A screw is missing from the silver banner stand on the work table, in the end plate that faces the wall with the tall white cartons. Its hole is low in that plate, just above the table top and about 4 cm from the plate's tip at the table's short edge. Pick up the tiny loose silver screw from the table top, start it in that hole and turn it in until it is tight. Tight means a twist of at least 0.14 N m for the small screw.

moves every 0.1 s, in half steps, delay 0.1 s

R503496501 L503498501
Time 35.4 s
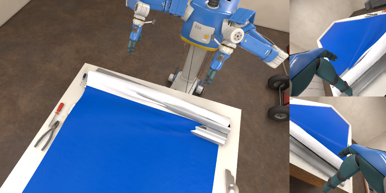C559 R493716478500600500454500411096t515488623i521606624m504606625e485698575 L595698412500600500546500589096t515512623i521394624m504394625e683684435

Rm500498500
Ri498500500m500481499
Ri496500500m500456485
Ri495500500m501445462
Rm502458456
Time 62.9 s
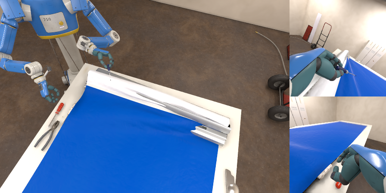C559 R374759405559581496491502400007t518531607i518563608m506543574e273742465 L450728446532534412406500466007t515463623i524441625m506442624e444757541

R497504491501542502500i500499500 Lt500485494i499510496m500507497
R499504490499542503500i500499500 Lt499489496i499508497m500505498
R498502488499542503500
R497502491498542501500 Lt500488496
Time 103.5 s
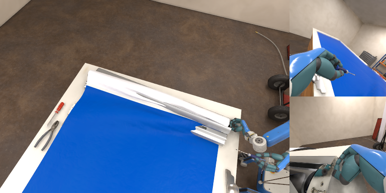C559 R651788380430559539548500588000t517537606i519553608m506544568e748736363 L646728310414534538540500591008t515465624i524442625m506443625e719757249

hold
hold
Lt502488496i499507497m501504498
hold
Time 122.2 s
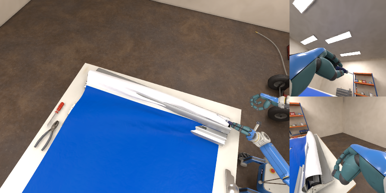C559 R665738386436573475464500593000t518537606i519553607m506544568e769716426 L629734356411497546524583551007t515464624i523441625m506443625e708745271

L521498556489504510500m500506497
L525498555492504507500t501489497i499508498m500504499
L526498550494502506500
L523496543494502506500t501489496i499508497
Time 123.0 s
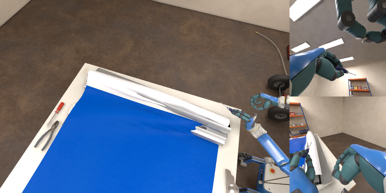C559 R665738386436573475464500593000t518537606i519553607m506544568e769716426 L635734374413493550517590541008t515465624i524441625m506443625e710743285

hold
L503496497
hold
Lt501489497i498507498
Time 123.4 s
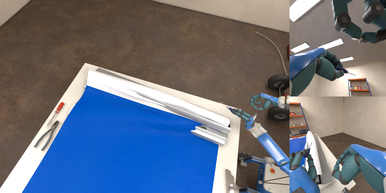C559 R665738386436573475464500593000t518537606i519553607m506544568e769716426 L635735375414493550516590541008t515465624i524441625m506443625e710743286

hold
hold
L501496497i499507497
L500496494
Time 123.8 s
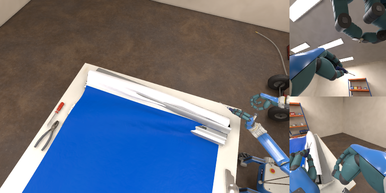C559 R665738386436573475464500593000t518537606i519553607m506544568e769716426 L635734375414493550516590541008t515465624i523441625m506443625e710743286

hold
hold
hold
L501496485504498499500
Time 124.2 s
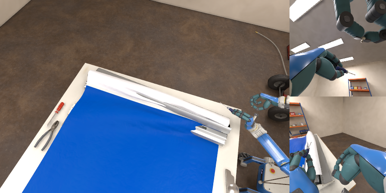C559 R665738386436573475464500593000t518537606i519553607m506544568e769716426 L635734374414493550516590541008t515465624i523441625m506443625e710743285

L499494471505496496500
L492492446509494490500
R501498497 L489488425513492487500
R501504496500504500500 L488488403518488483500
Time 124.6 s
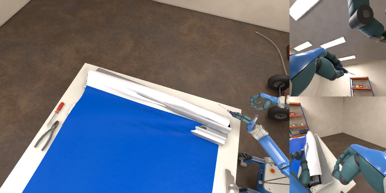C559 R665738386436573475464500593000t518537606i519553607m506544568e769716426 L634734368412495547519587545008t515465624i523441625m506443625e709744281

R501516496501510502500 L490488389521486482500e498514425
R500532494501518504500 L496492383525486479500e503514421
R498548494500526506500 L504496380525486479500e508516419
R497562492500532506500 L512500382524484477500t500488496e518522422
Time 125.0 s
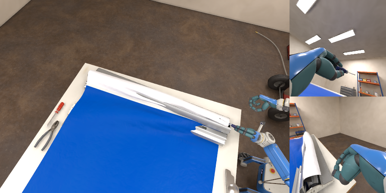C559 R664742386434572480471500596000t518537606i519553607m506544568e767718425 L632733347408501539525577558008t515465624i523441625m506443625e709747266

R496572493501538508500 L519504382526484476500i499508498e524522426
R495578491501540508500 L523506382526482476500t501486495i499508497m500505498e529522429
R495578491501540508500 L524506384526484476500t502484494i498510496m500506497e529518431
R492574490501536508500 L522506397523484480500t502485495m500506498e528514440
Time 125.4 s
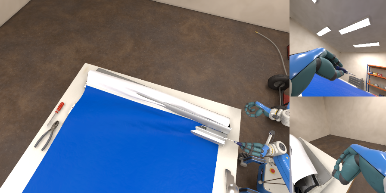C559 R663757385427569497495499600000t518537606i519553607m506544568e763727416 L636735324405510530530562573007t514464624i524441625m506442625e713751251

R489572487501534508500 L519504413519486483500i498509497
R486570484500530506500e477550421 L514502436514490487500
R483568482500528506500e483560413 L510500456509494490500t501490497i499507498m500503499
R483564482499524504500e487556412 L506498479
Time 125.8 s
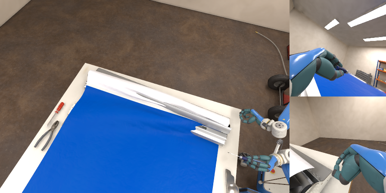C559 R660771383425565513517499599000t518537606i519553607m506544568e758736403 L639736308405517525530549582007t515464624i523441625m507443625e718753240

R482558483499520504500 L504498494t501491497
R482548485499516504500 L503496501500498500500
R484540491501512504500 Li499506498
R485530494501506502500 Lt501491498m500502499
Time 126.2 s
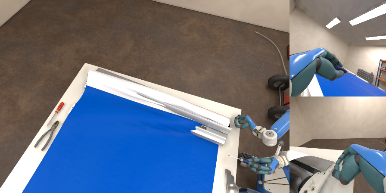C559 R656782380426563523530500595000t518537606i519553607m506544568e755743388 L639736306405518524530548583008t514465624i523441625m507442625e719754238

R487520498
R487514500
R490510501
R494508500 Lt501492497i499505498
